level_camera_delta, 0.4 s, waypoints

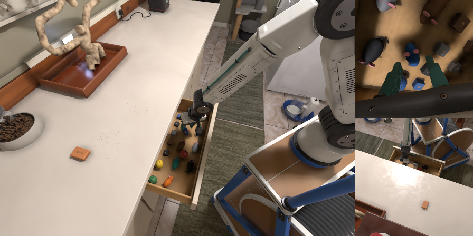R 54 686 467, -23 97 12, -91 -17 -37, 44. Camera 1476, 1 80 61, 100 -1 0

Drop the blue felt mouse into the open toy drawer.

R521417492500500500500
